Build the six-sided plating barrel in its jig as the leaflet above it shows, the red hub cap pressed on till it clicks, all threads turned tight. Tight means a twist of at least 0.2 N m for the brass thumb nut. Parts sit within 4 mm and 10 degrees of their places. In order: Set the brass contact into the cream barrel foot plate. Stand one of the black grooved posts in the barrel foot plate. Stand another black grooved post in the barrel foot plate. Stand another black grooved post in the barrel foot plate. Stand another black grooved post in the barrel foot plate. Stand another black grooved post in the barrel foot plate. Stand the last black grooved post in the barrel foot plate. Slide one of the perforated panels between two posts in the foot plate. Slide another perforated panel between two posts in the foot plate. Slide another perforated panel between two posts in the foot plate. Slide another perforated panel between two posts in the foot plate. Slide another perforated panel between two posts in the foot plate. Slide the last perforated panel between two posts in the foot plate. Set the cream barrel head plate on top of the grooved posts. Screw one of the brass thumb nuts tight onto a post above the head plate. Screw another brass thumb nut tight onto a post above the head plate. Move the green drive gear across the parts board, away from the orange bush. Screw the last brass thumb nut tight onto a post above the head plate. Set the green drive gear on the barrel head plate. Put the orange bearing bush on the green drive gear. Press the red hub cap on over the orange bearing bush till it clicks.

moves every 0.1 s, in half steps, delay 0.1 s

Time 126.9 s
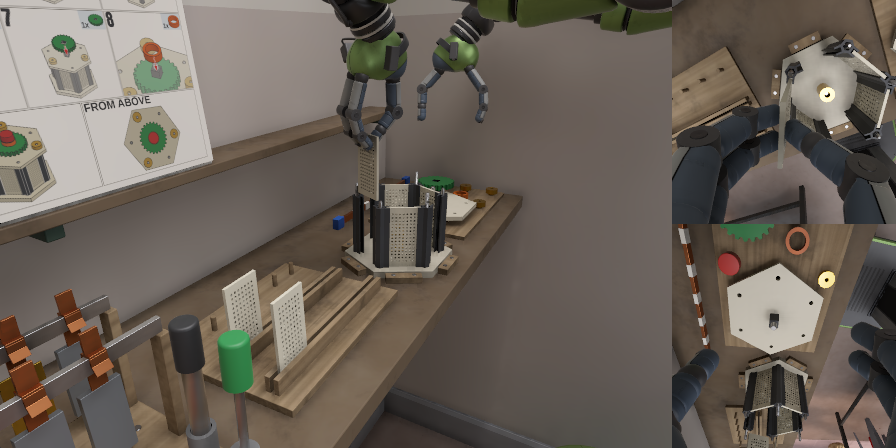C521 R559537493493598480594500466099t500441645i512558647m488557646e650486448 L512535425489599504588508546000t500508645i512491646m488492647e574484365

hold
hold
L501500498497504501500
L501502498497508501500
L503502499497508501500
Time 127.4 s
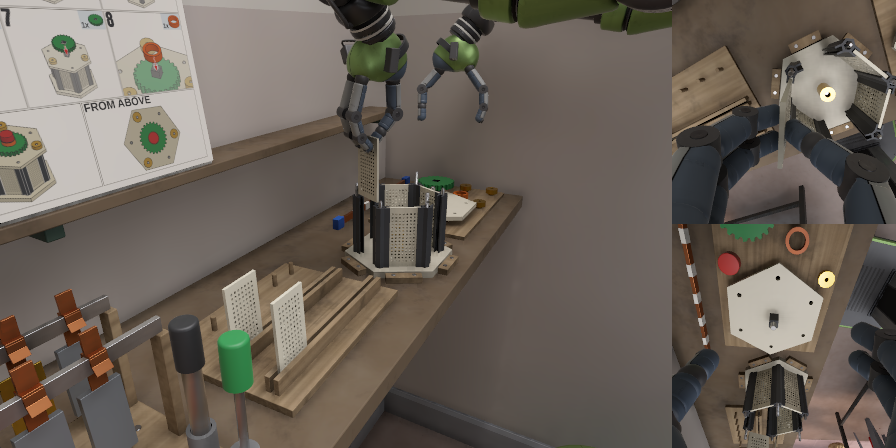C521 R559537493493598480594500466099t500441645i512558647m488557646e650486448 L512536425489599503589508545000t500508645i512491646m488492647e574484366

L503502499497504501500
L503504499
L501506498
L501508498t500492497i500508497
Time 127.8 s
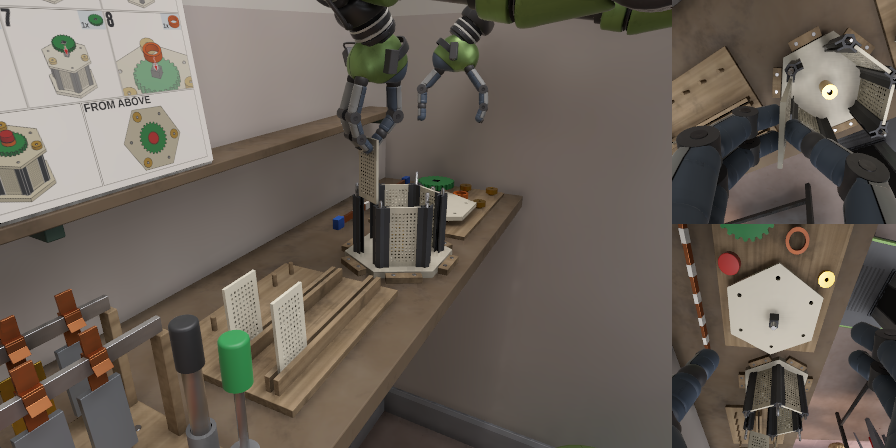C521 R559537493493598480594500466099t500441645i512558647m488557646e650486448 L512536425489599502590509543000t500508645i512491646m488492647e574483366

L501510498
hold
hold
hold
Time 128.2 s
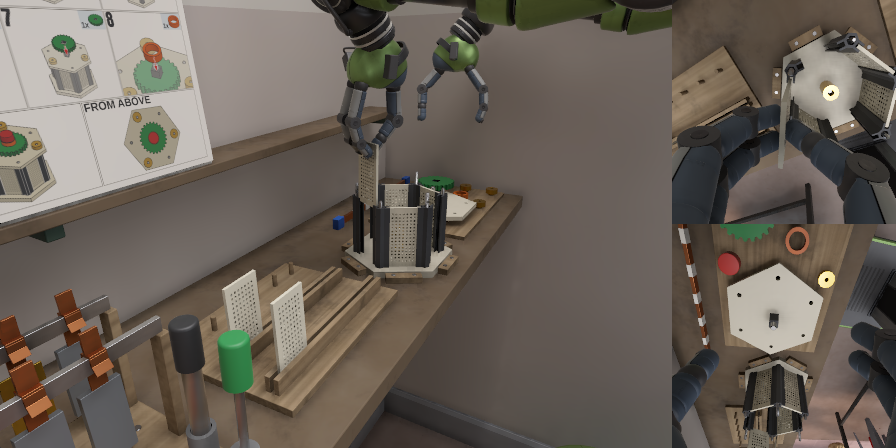C521 R559537493493598480594500466099t500441645i512558647m488557646e650486448 L512538425489599502590509543000t500508646i512491646m488493647e574483366

hold
L501528498
L500556500501500498500
L501578498
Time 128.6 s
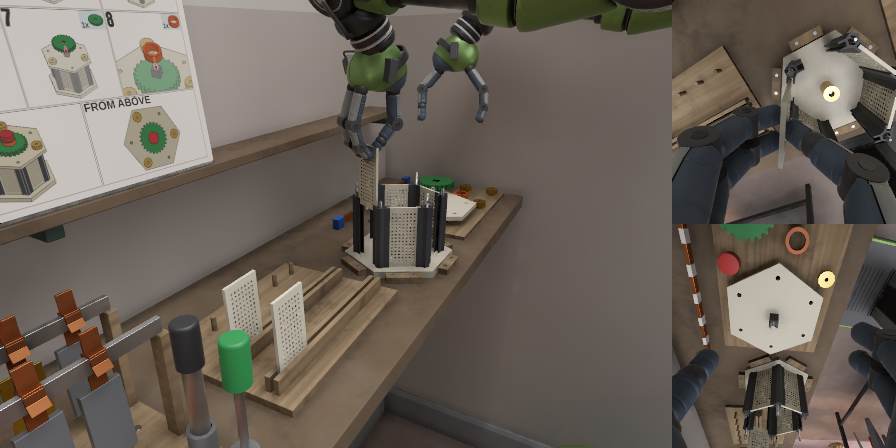C521 R559537493493598480594500466099t500441645i512558647m488557646e650486448 L512541425489599502590509543000t500508646i512491646m488493647e574483366

L501582498
L501584498
L503580499
L503560499
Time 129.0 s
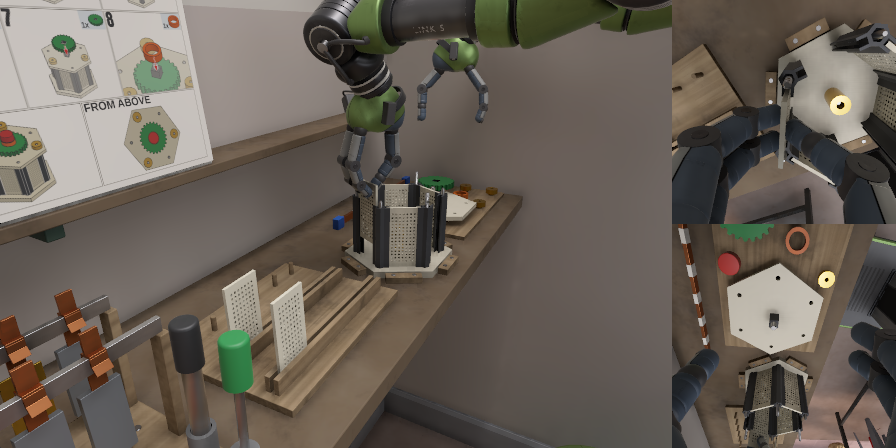C521 R559537493493598480594500466099t500441645i512558647m488557646e650486448 L512555425490599502590508543000t500508646i512491646m488493647e572483367

L503534499
L501514498
hold
hold
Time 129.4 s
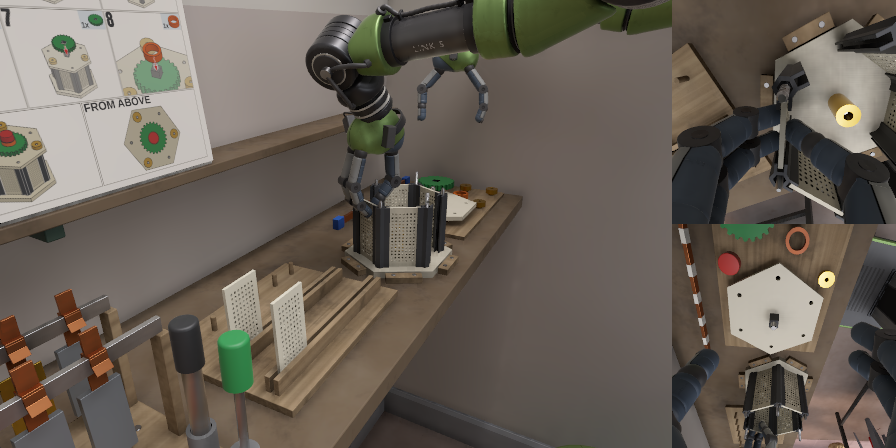C521 R559537493493598480594500466099t500441645i512558647m488557646e650486448 L512562425490599502590508543000t500508646i512491646m488493647e571483368

hold
Lt500496498i500504498m500505498
L503502499t500501500i500501500m500501500
L503500499t500502500i500498500m500498500
Lt500502500i500497500m500497500
L501498498t500503500i500496500m500496500
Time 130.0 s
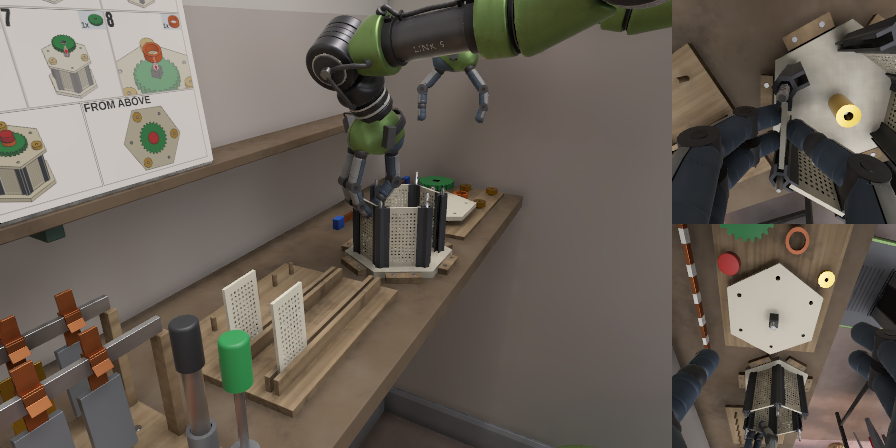C521 R559537493493598480594500466099t500441645i512558647m488557646e650486448 L512562425490599502590508543001t500510646i512491646m488492648e571483368

L501492498t500508500i500492500m500491500
L501472498i500494500m500492499
L501450498i500496500m500495499
L497434493500508500500
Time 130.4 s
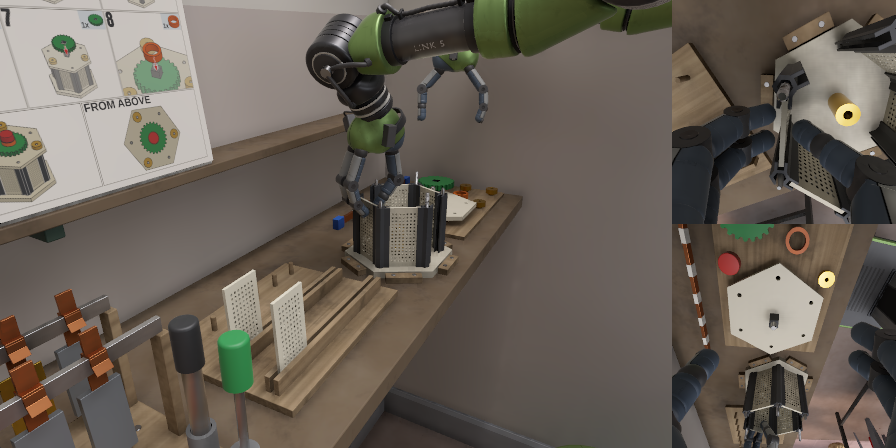C521 R559537493493598480594500466099t500441645i512558647m488557646e650486448 L512559425490599502590508543016t500517646i512484646m488484647e572483367

L490432482500516500500
L471444452501528503500
L451460420502534508500
L435476393504536517500
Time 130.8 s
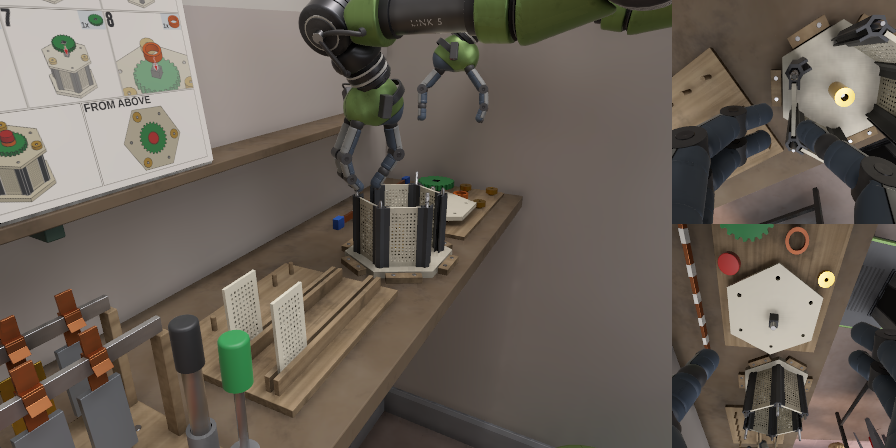C521 R560537493493598480594500466099t500441645i512558647m488557646e650486448 L509549420489599504594509533018t500518646i512483646m488483647e572483365

L429488380503532525500
L425494375500534531500
L426496374495538530500
L425498375489544526500
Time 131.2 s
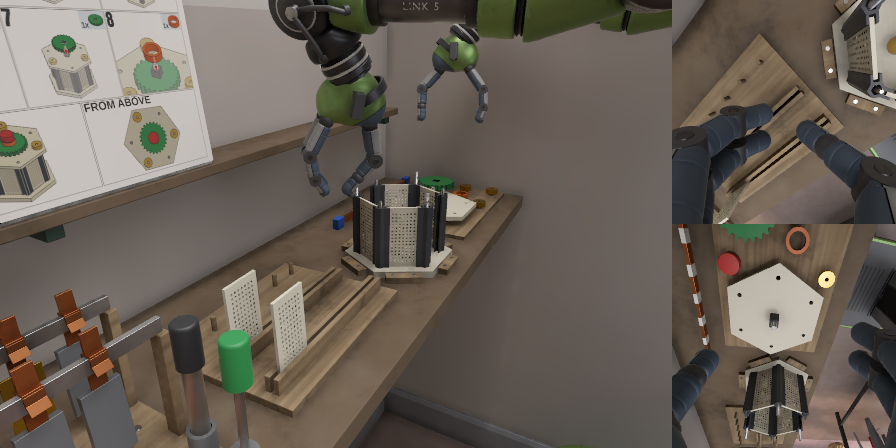C521 R559537493493598480594500466099t500441645i512558647m488557646e650486448 L496547400476597510597522513018t500518646i512483646m488483647e573484360

L423498377484548523500
L421500378478554512500
L421506380475558499500
L427518393474558477500
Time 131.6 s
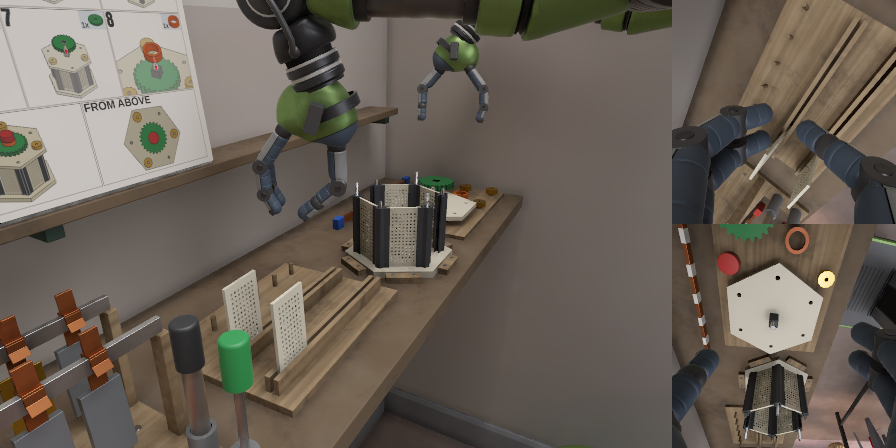C521 R559537493493598480594500466099t500441645i512558647m488557646e650486448 L484546381468594510594533487018t500518646i512483646m488483647e570483358

L436530410475554461500
L455536439480540460500
L475538468487524468500
L494530487493510481500
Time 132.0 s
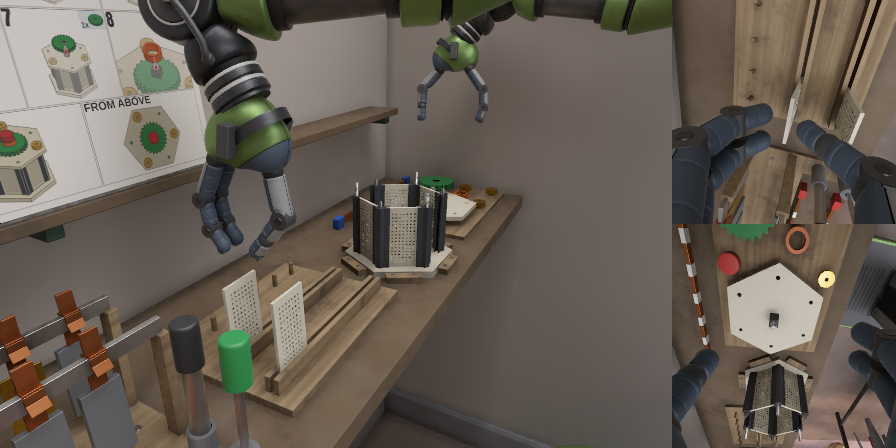C521 R559537493493598480594500466099t500441645i512558647m488557646e650486448 L473552364491600504587510453018t500518646i512483646m488483647e544473359

hold
hold
L504498500
hold
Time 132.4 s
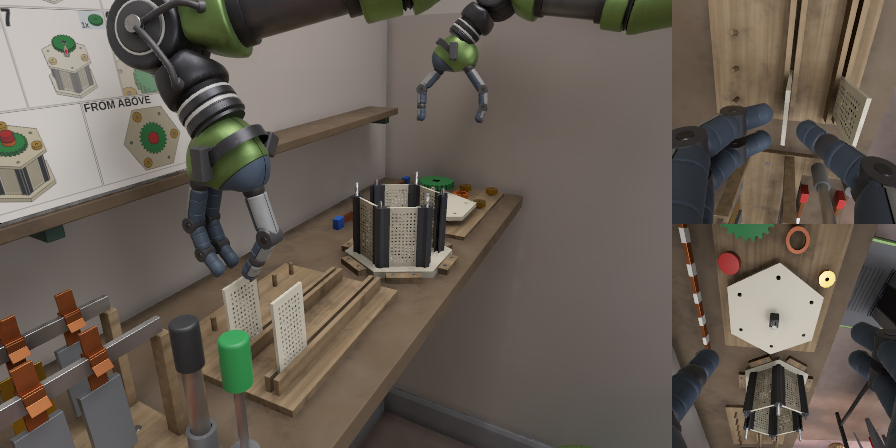C521 R559537493493598480594500466099t500441645i512558647m488557646e650486447 L472555363497600502587504450018t500518646i512483646m488483647e540470360

hold
hold
hold
L502498501
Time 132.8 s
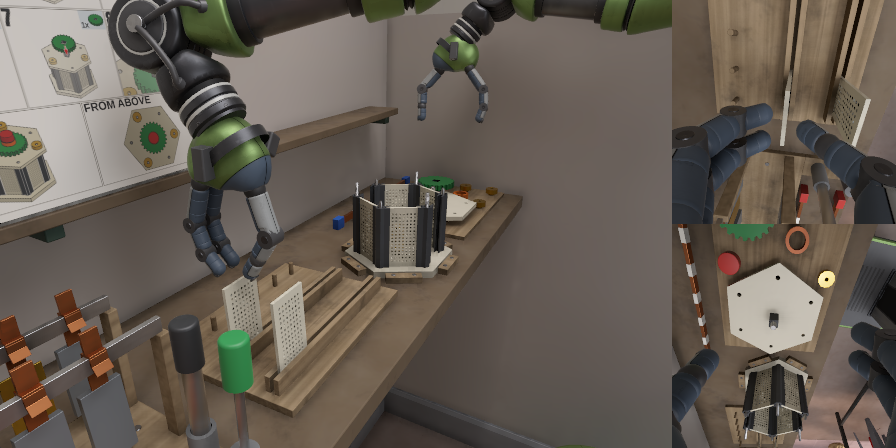C521 R559537493493598480594500466099t500441645i512558647m488557646e650486448 L472555363497600502587504450018t500518646i512483646m488483647e540470360

L502498501
hold
hold
L503516499t500497499i500501500m500501500
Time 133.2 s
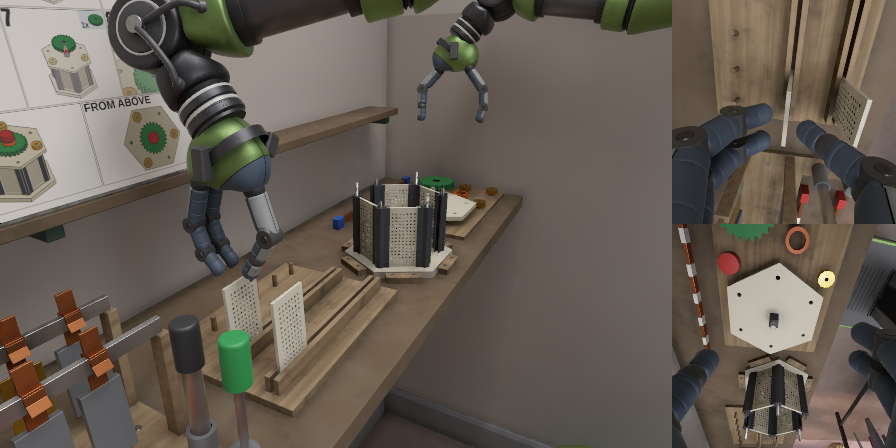C521 R559537493493598480594500466099t500441645i512558647m488557646e650486447 L472556363497600502587504450018t500518646i512483646m488483647e540470360

L503534499t500494499i500505500m500505500
L504540500502500501500t500494500
L504530500i500505500m500505500
L503516499t500496500i500505500m500505500
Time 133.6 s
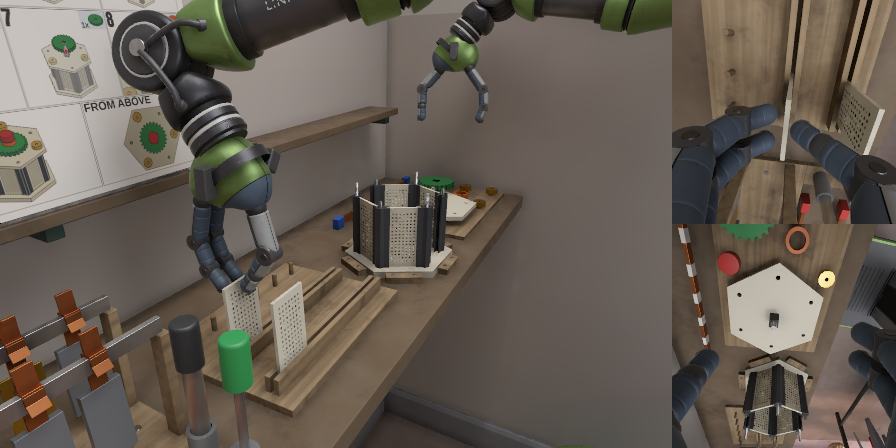C521 R559537493493598480594500466099t500441645i512558647m488557646e650486448 L472562363496600502587504450008t500513646i512487646m488487647e537468360

L503504499t500495500i500505500m500505500
Lt500495500i500505500m500505500
Lt500495500i500505500m500505500
Lt500498499i500502499m500502499
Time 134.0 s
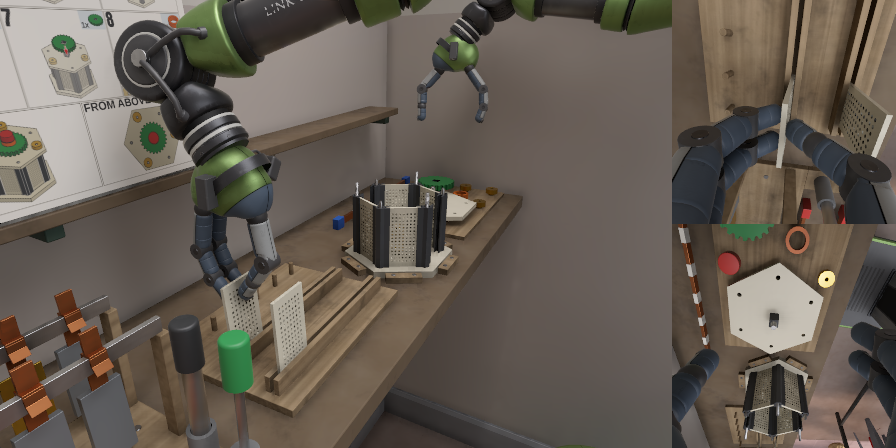C521 R559537493493598480594500466099t500441645i512558647m488557646e650486447 L472562363496600503587505450001t500509646i512491647m488491647e537468360

L503496499t500495497i500504498m500504498
L503476499t500492495i500506496m500506496
L503452499499502502500t500491496i500506497
L503432499501504510500i500506497m500507497
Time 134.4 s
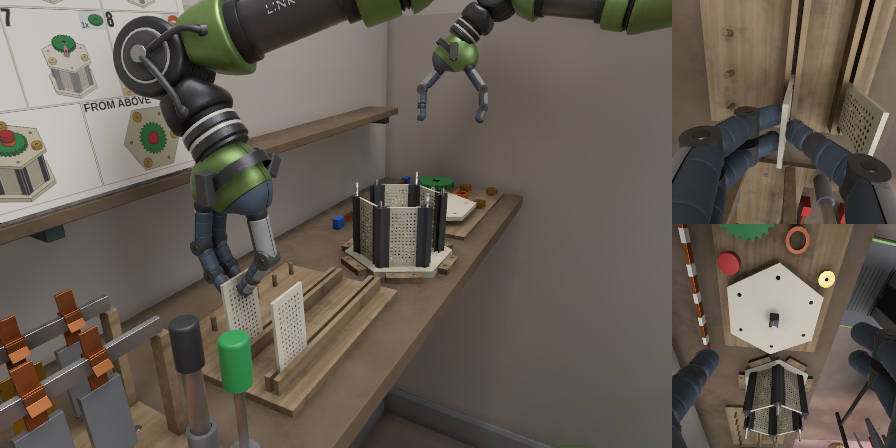C521 R559538493493598480594500466099t500441645i512558647m488557646e650486448 L472560363496600503587505450000t500508645i512492646m488492646e537468360

L507424504503514521500
L517420518502542523500
L528420541497576520500
L542426573494602506500
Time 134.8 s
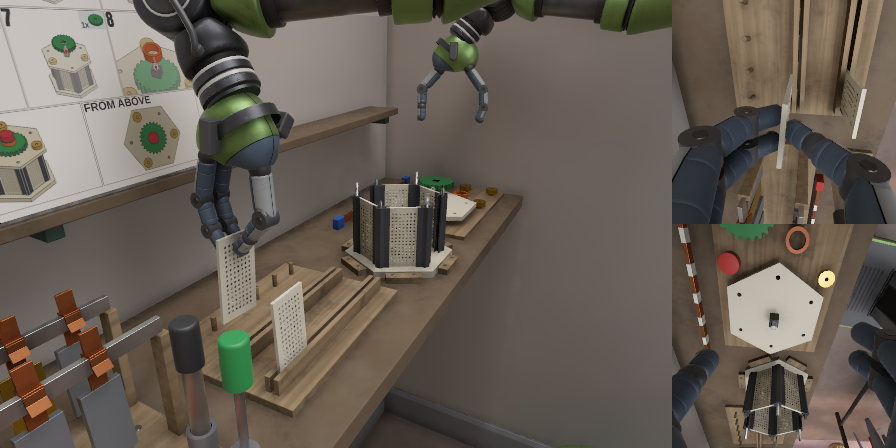C521 R559537493493598480594500466099t500441645i512558647m488557646e650486447 L473548365486599505577514438000t500508645i512492646m488492646e550476359

L554434599491616492500
L559444617489620484500
L565452623489622484500
L567458624493622489500
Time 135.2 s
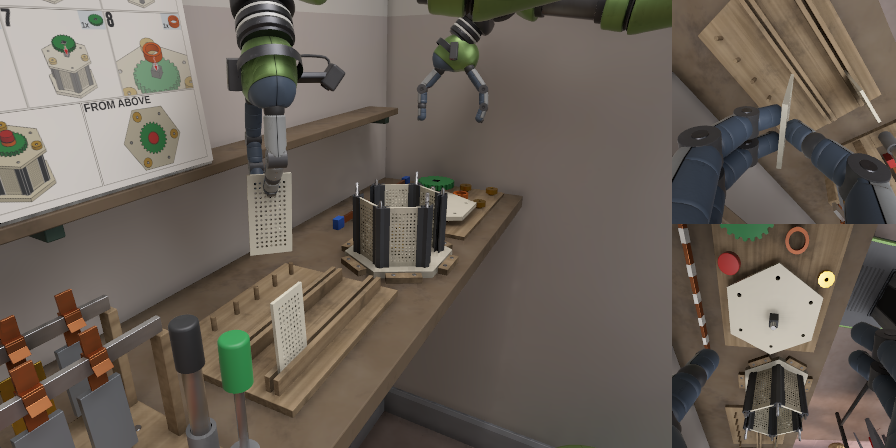C521 R559537493493598480594500466099t500441645i512558647m488557646e650486448 L482537382494600507521508403000t500508645i512492646m488492646e561480364

L569458621496624495500
L567458619499626497500
L565458618500626500500
L565460618501626498500
